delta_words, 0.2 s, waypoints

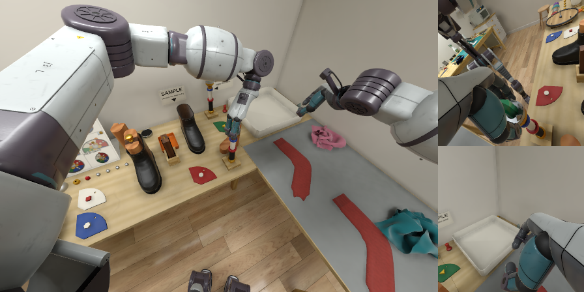R 330 385 501, -37 87 33, 61 -4 79, 18, tips 24 31 133, 25 85 135, 9 55 93. L 69 465 464, 0 100 2, 41 -2 91, 49, tips 21 -22 153, 34 -92 155, 9 -91 154. Base. Camera 1505, 0 78 62, 100 0 0

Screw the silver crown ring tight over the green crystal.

R left 1 open 1t500500500i500500500m500500499 L down 1 ccw 22 open 3t501502500i500497500m500498500 B500500500
